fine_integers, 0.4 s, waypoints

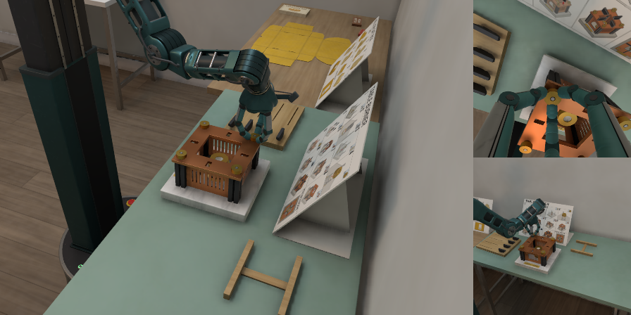R 543 -60 141, 0 0 -100, -11 -99 0, 20, tips 0 -18 152, 16 9 152, -16 9 152. Base. Camera 758 -937 768, -23 75 -62, 94 33 5
54298,-6008,14108,-31325,1783,16,2000,0,-1797,15236,1642,948,15175,-1556,898,15218,0,0,0

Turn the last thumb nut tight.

54312,-6118,14201,-30260,8408,-63,501,0,878,13740,-1349,-847,12981,1622,-989,12830,6,0,-2
